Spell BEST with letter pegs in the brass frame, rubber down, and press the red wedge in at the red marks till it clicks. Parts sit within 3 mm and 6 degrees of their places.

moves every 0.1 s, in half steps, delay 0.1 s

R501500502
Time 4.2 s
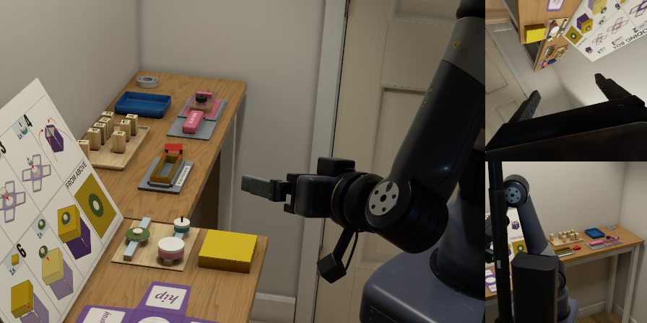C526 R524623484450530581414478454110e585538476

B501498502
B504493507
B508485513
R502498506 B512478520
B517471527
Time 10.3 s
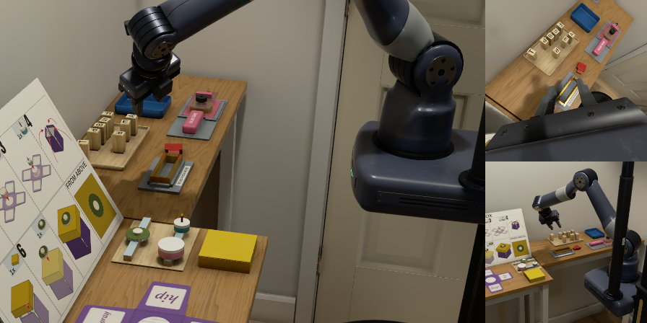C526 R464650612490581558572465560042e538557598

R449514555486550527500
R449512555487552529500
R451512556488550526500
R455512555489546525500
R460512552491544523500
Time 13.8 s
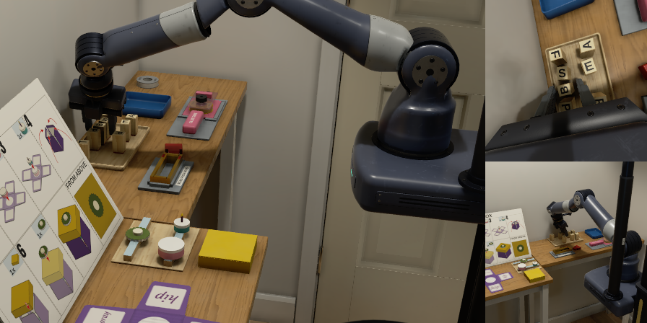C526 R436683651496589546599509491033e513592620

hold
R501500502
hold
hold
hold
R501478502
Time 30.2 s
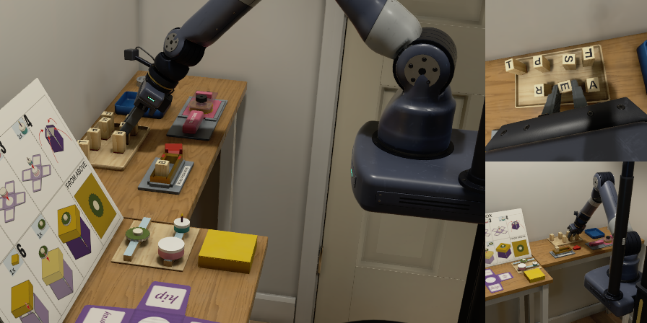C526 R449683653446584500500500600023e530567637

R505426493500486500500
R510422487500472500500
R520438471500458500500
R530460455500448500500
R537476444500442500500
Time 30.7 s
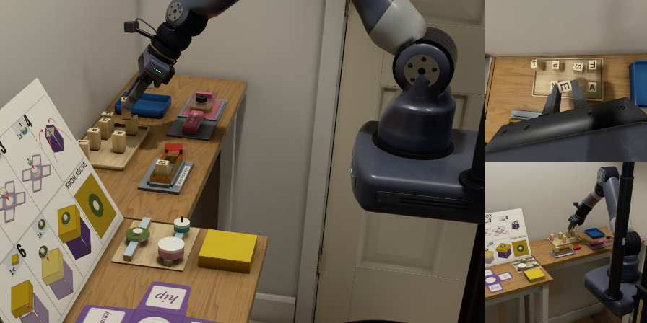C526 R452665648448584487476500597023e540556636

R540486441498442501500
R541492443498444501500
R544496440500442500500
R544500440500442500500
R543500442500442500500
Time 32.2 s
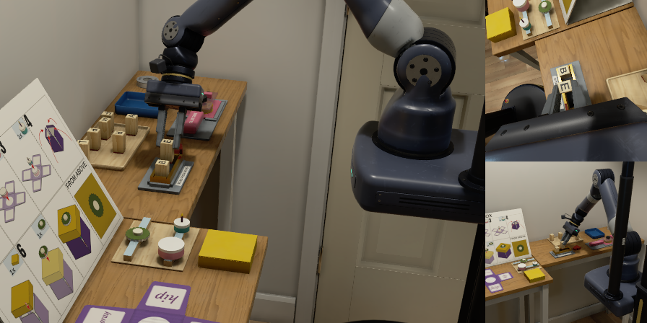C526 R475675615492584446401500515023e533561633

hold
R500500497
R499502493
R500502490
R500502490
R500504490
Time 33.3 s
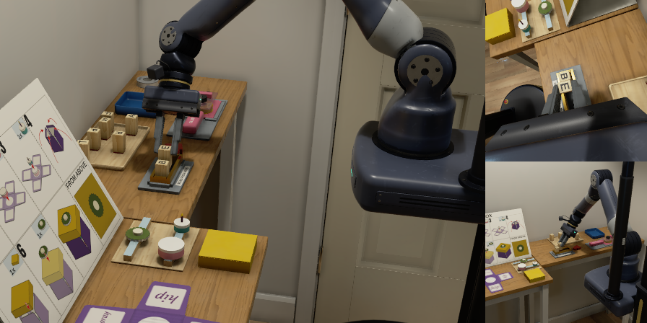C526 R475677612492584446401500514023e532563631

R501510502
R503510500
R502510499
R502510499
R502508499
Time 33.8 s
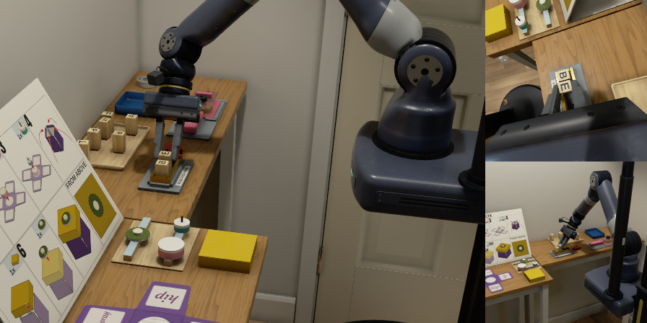C526 R475680611492584446401500515023e530564631

R502506499
R502504496
R501502494
hold
R502502496
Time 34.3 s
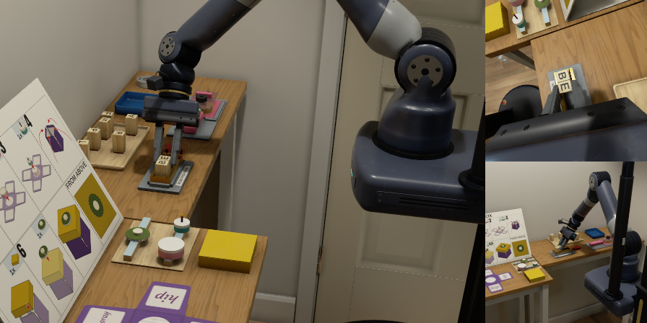C526 R474682611492584447401500515023e529565631

hold
hold
R502498499
hold
hold
hold
R503498500500500500500
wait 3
R500498500500500500510
hold
hold
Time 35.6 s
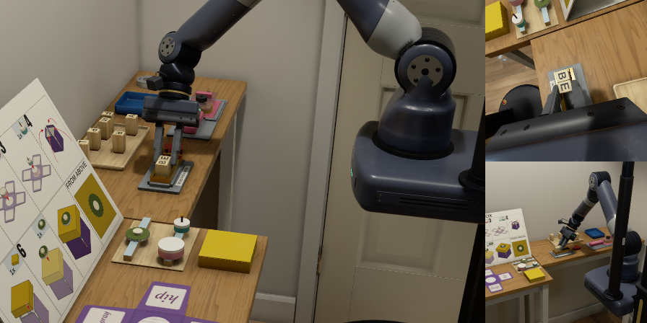C526 R474682611492584447401500515027e529565631

hold
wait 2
R504480507498500501500
R504458517498504501500
R499448530498520501500
R489448537500536500495
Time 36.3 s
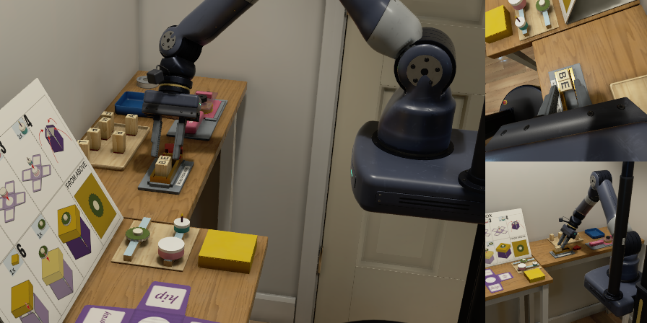C526 R474676613490584447402500518033e534561632

R480460542500548500500
R470474545498554501500
R467486548498554501500
R464490551500554500500
R463494549500556500500
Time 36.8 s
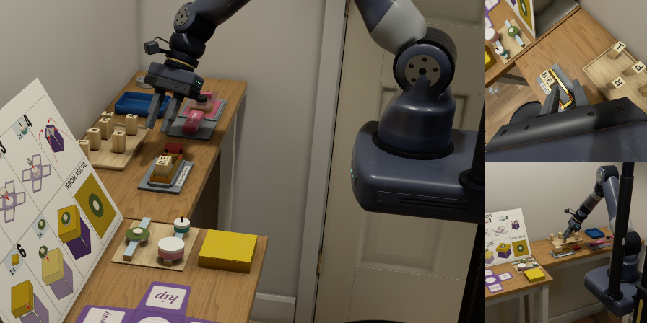C526 R468669624469584455418500557028e539556634

R464498548498556501500
R464500551498556501500
R464498551500556500500
R465498549501554502500
R465502549501554502500
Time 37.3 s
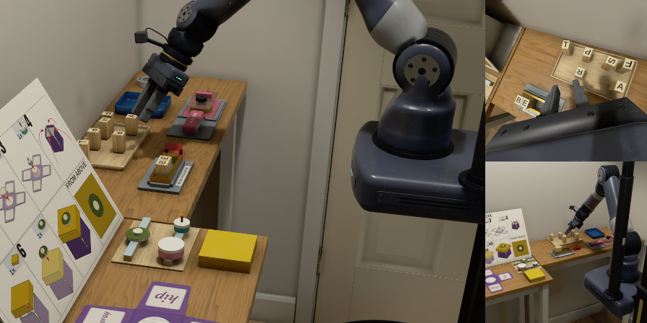C526 R457668638450583476458501591028e540556635

R465504549500554500500
R467506545500552500500
R472510541500548500500
R474512534500544500500
R476514528501538502500
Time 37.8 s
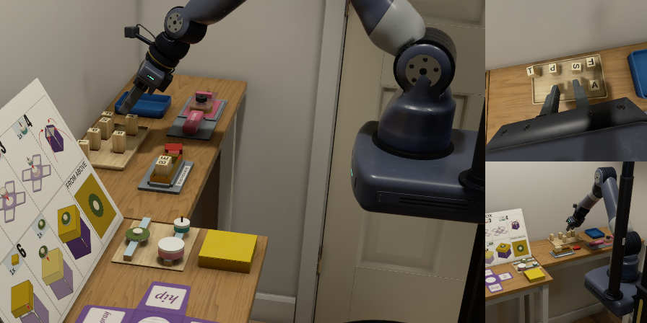C526 R448670651445583503506500600028e536559633

R478520523501530502500
R483518517500518503500
R492510509498508501500
hold
hold
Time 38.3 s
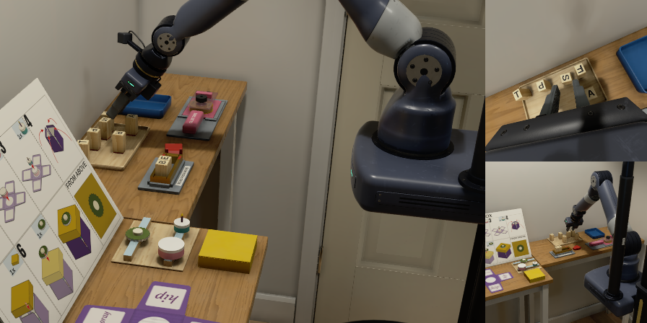C526 R442675656446583515528500596028e531564633

hold
R494512502
R487524506
R482530507
R482526507
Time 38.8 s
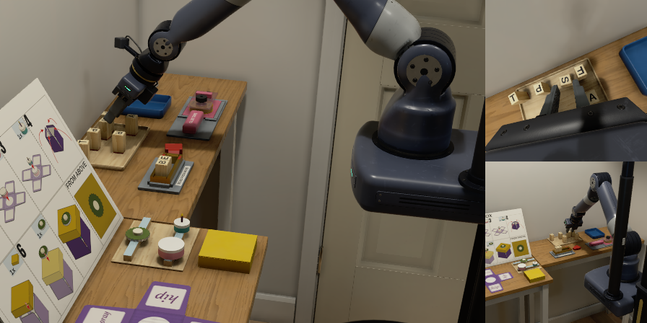C526 R440679657446583515528500596028e527569634

R487522506
R493514504
hold
R500500500
R503498500500500500472
hold
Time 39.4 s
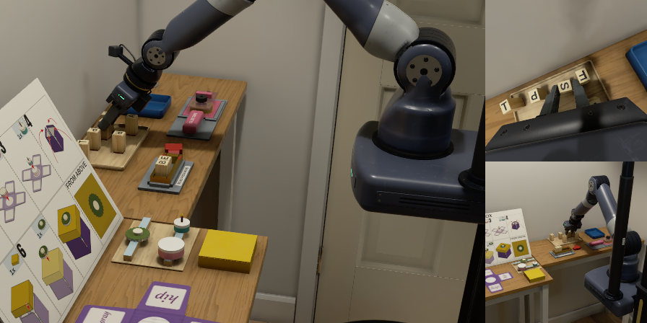C526 R437683658446583515528500596028e525572634

hold
R500498500
hold
hold
hold
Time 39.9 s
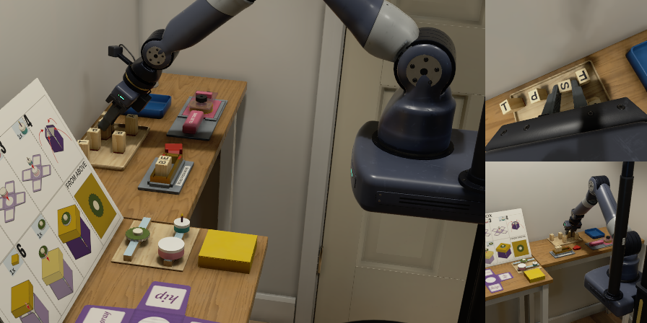C526 R437683658446583515528500596023e525572634

R503474500
R503446500500498500500
R505424493500484500500
R511420485500468500500
R522438474500456500500
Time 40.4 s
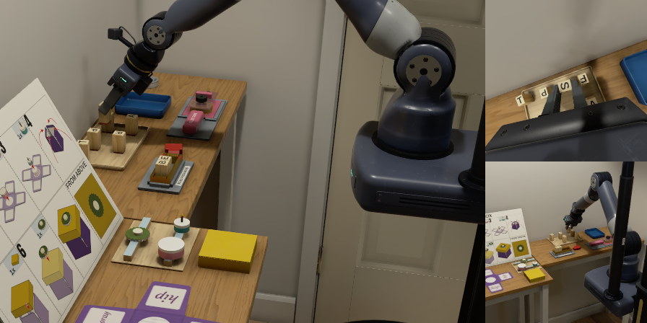C526 R438671657445583511520500598023e529566634

R532462460500448500500
R540478451501444502500
R548488448500442500500
R551492445500440500500
R551496445500440500500
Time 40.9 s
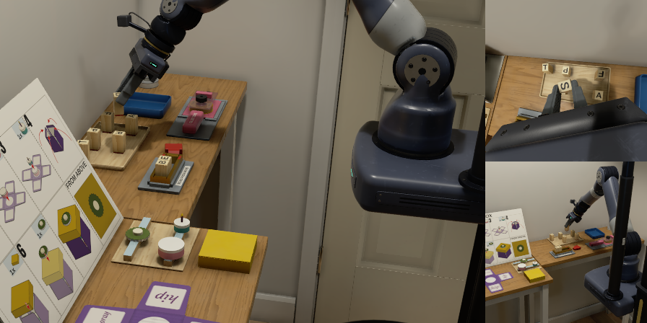C526 R448663645447583484471500596023e538557635

R554498445500438500500
R553500448500440500500
R555500450500440500500
R555500450500440500500
R555502450500440500500
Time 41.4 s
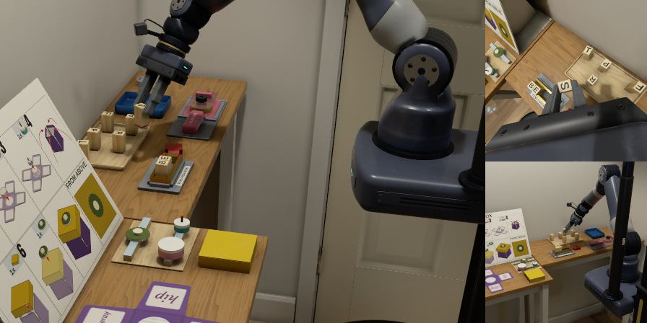C526 R462663630463583457424500565023e541555636

R556508449500440500500
R551522455500444500500
R545538463500448500500
R528550477502466499500
R509552492502486499500
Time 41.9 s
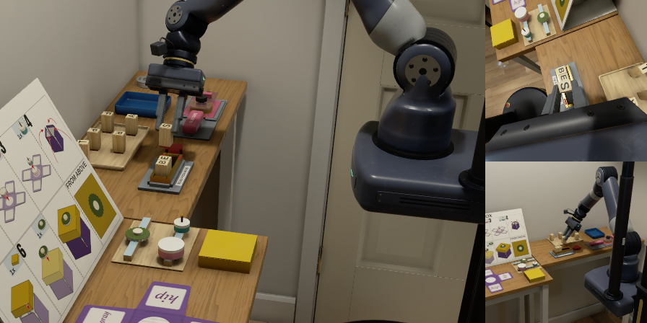C526 R475669618490583445402499518023e538558634

R504534499
R503512500
hold
hold
R500500500
R500504497
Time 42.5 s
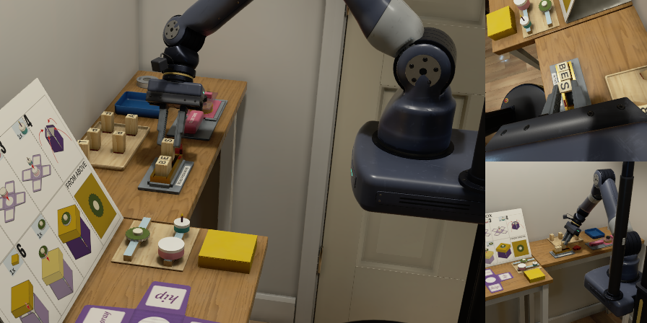C526 R476675617492583445401500515023e533562635

R501506494
R502508496
R502510499
R501510502
R501508502
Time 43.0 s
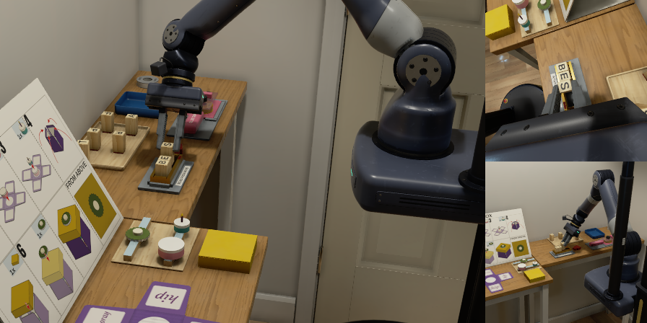C526 R475677617492583445401500515023e532563634

R503508500
R502510499
R502510499
R502510499
R502508499
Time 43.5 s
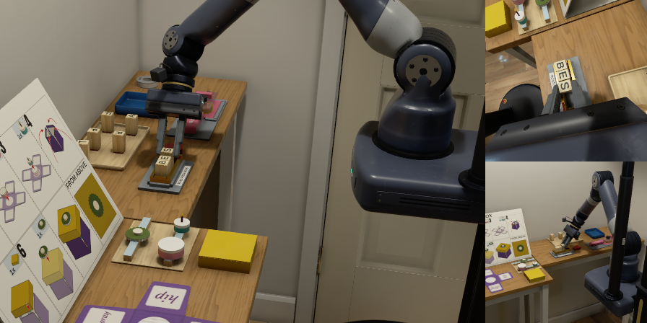C526 R475680616492583445401500515023e531565635

R500506497
R502502496
R502500496498500501500
R502502496
R500504497
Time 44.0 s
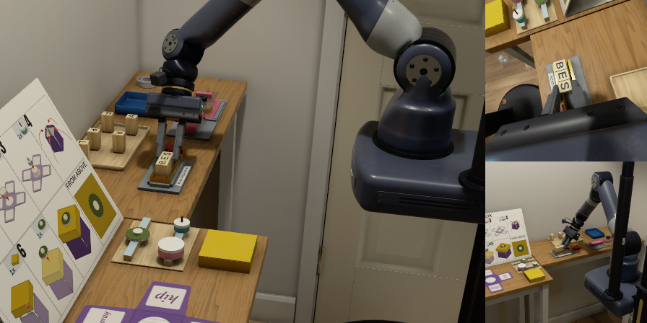C526 R475682616491583445401500515023e530566635

hold
hold
R502498499
hold
hold
hold
R503498500500500500500
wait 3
R500498500500500500513
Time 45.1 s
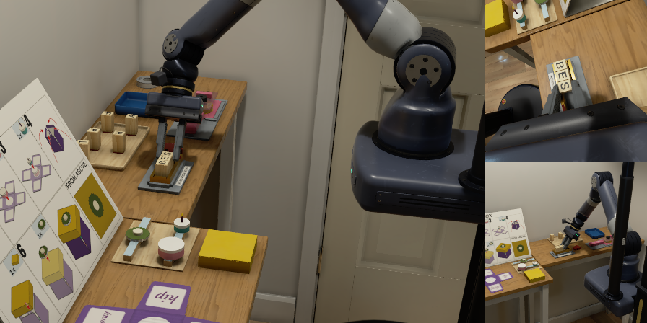C526 R475682616492583445401500515023e530566635

hold
hold
hold
hold
hold
R505478509
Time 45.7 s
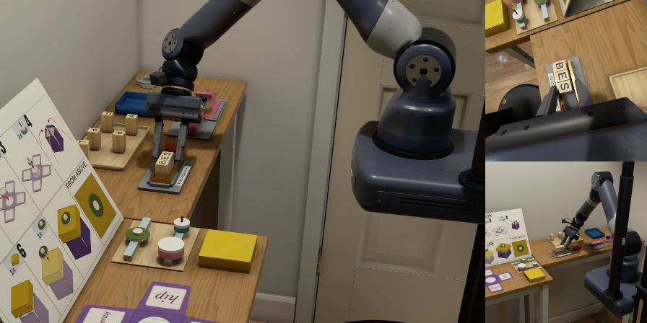C526 R475682616492583445401500515036e530566635

R504458517500506500500
R498452520503524497500
R488456517506542495506
R480464514508554494500
R475476508508556494500
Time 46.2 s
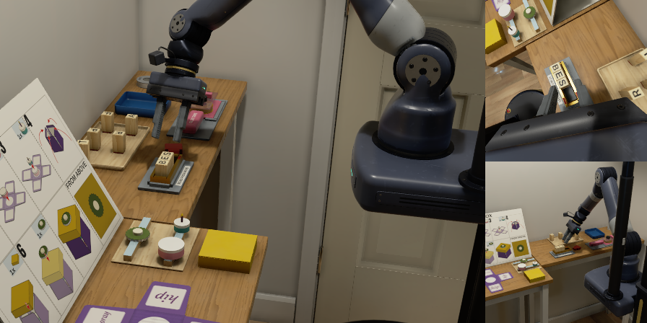C526 R473672620482585451407501537040e536559634

R470484501508558494500
R469488500506558492500
R469488500504558492500
R469490500502558493500
R470490499501558494500
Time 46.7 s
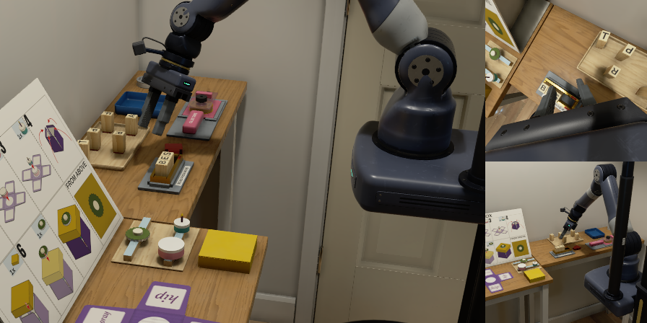C526 R464668621465590473446504584042e541553626

R471492496501558494500
R471494496499558496500
R472496497497560497500
R472494497497560497500
R471494496496560498500
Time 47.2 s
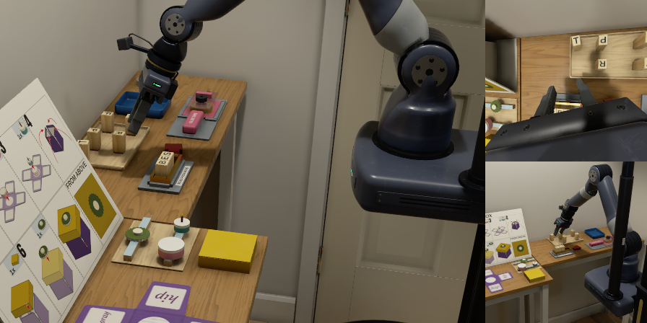C526 R456666620460591492493506600042e540553621

R470494499496560501500
R472496497497560503500
R473494496498558504500
R473494499499560506500
R473494499501562507500
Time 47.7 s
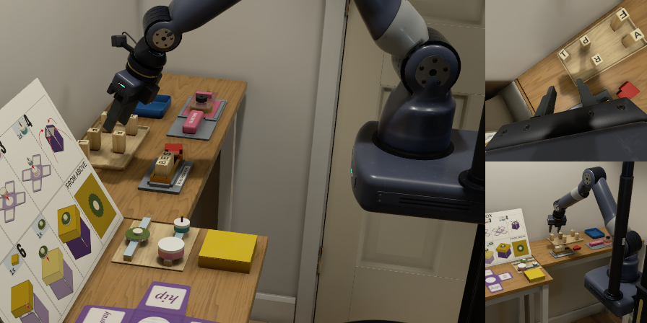C526 R448665619459590513547509588042e536556614

R473496499501560507500
R473496499504560507500
R474496500505558509500
R474498500506558508500
R475502505506558508500
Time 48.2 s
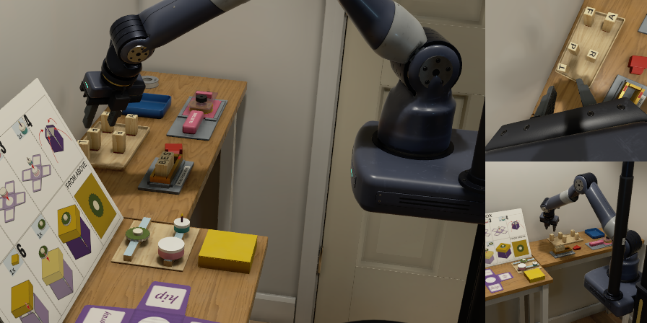C526 R439665618469587539589511544042e527567605

R477506506508556506500
R481508508509552505500
R485514510508540504500
R489518515505528503500
R495512512501514502500
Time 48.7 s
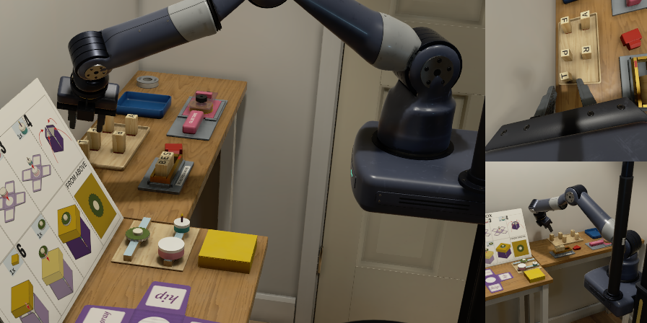C526 R433668620485582555599514506042e519582601

hold
hold
hold
R500512513
R498526525
R497538534
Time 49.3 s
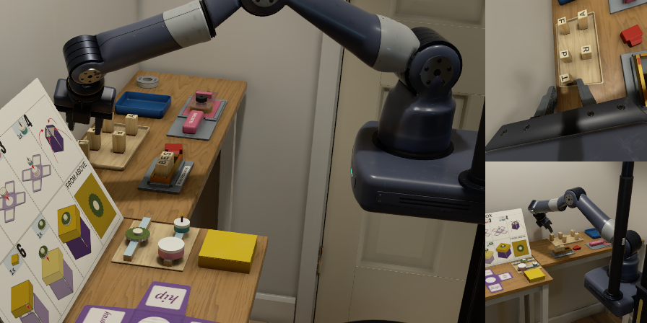C526 R433671623487582555599514503042e516587603

R495542535
R494540534
R496534527
R497524518501500502500
R499516514
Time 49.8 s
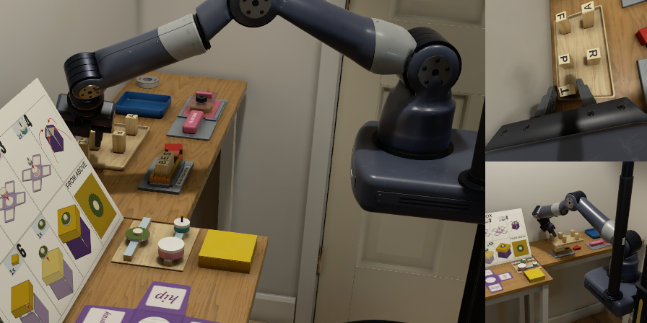C526 R431681631487582555599514503042e513594606

R501506507
hold
hold
R503498500500500500460
R503498500500500500460
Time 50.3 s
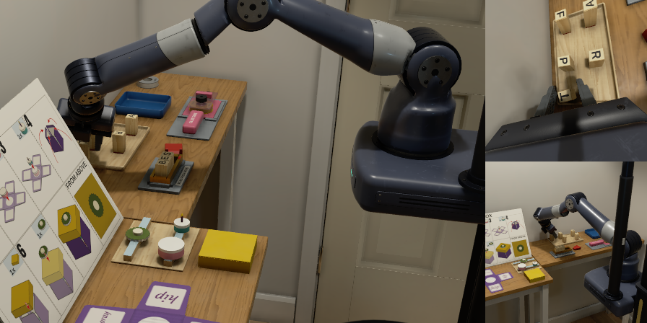C526 R431683632487582556599514503042e513594607

R500498500500500500463
hold
hold
hold
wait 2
R504476502
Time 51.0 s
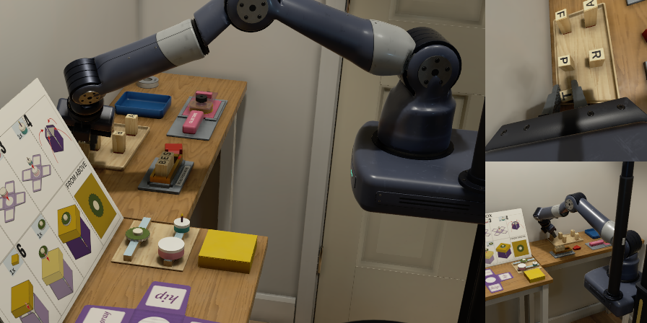C526 R431683632487582556599514503023e512595607

R504450502
R508424501499502498500
R523414499499504496500
R559430496501508494500
R592458492501512492500
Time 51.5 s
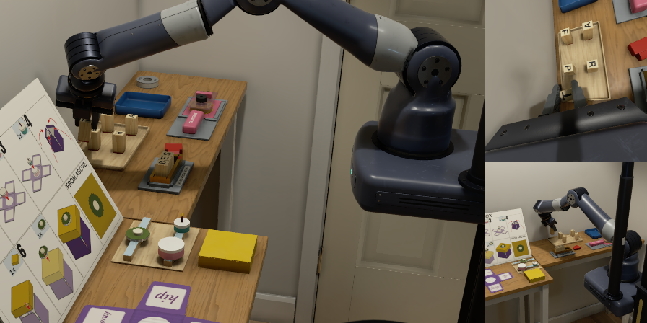C526 R434667631489582556599512501023e518581607

R612476491501512492500
R616492490500512490500
R616500490500512490500
R610508489500512490500
R596528491500512490500
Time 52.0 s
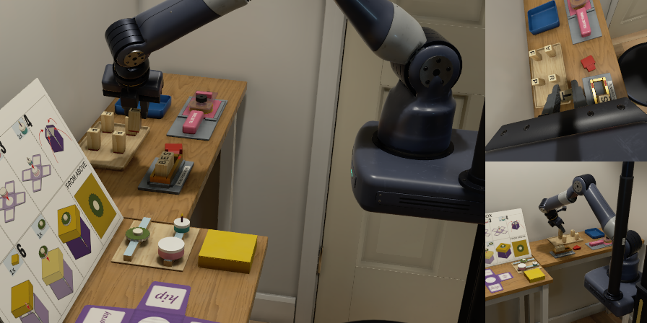C526 R464663628502582557599505490023e531563605

R575550493499510493500
R541556497
R513548500500502497500
R501528502
hold
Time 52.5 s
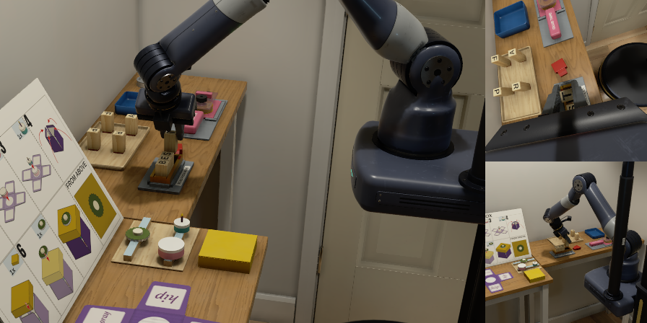C526 R477674627509582556599500485023e529565604

hold
hold
R503498500
R502500499
R502504496498498501500
R503506495
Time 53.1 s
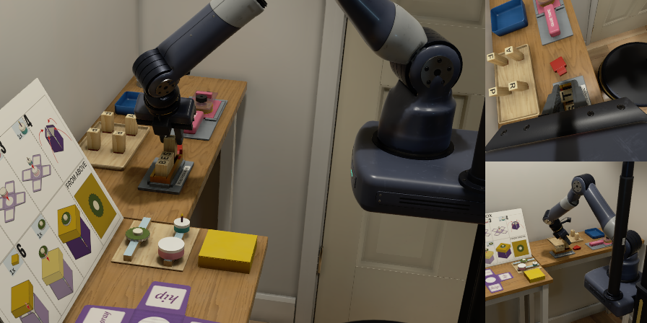C526 R477676627509582556599500485023e529566604

R503508497
R501510502
R501510502
R501510502
R501510502
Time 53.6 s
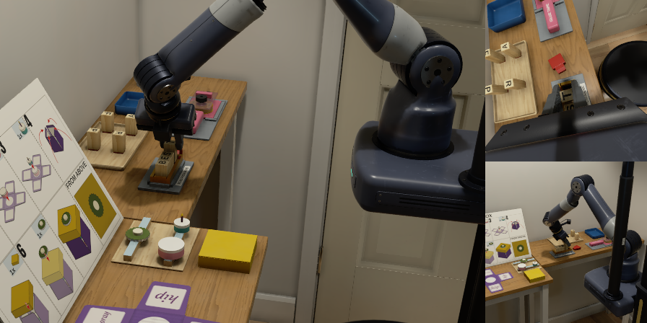C526 R477679626508582556599500485023e528567603

R503510500
R503508500
R502508499
R502506499
R502504496
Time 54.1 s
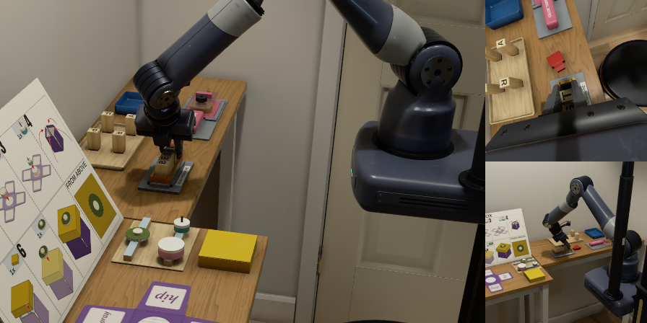C526 R477681626508582556599500485023e527569603

R502502496
R503502497
R502502499
hold
hold
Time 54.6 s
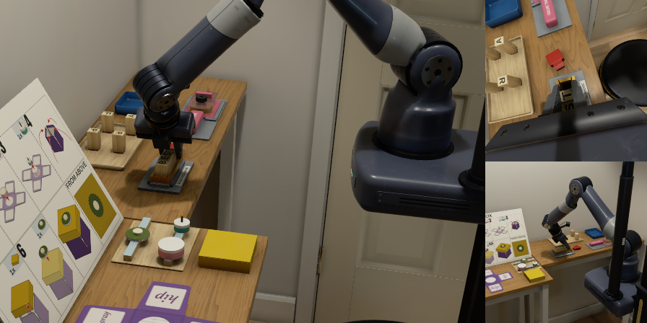C526 R477682625508582556599500485023e526570602

R501498502
hold
hold
hold
R503498500500500500513
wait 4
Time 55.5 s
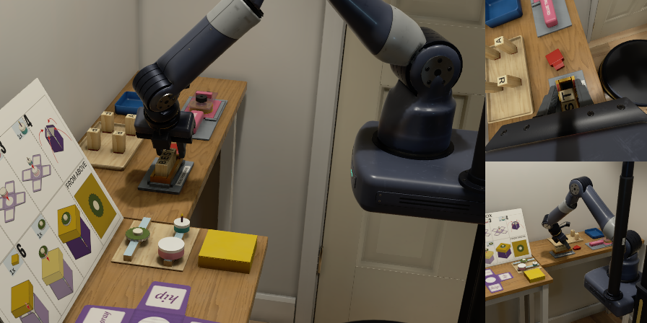C526 R477682625508582556599500485036e526569602

hold
R500478490
R498456481500494500500
R496450483496476501500
R495456491493458501500
R493466504490450500500
